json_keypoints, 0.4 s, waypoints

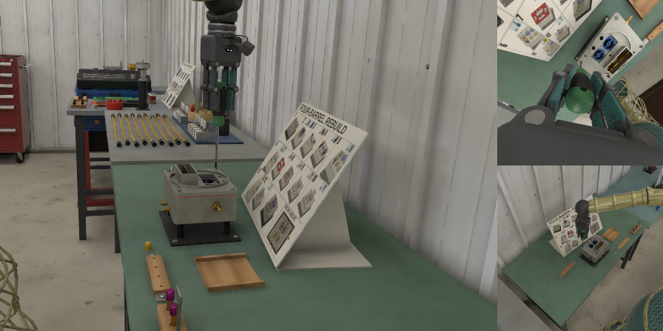R 692 195 271, 0 -1 -100, -60 -80 1, 31. Base. Camera 1010 -857 413, -21 94 -26, 97 24 6
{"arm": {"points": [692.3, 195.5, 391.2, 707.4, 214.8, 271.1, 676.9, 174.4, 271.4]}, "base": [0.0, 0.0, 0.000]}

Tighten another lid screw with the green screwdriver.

{"arm": {"points": [694.6, 196.4, 388.0, 703.9, 196.4, 267.9, 684.1, 194.0, 268.1]}}
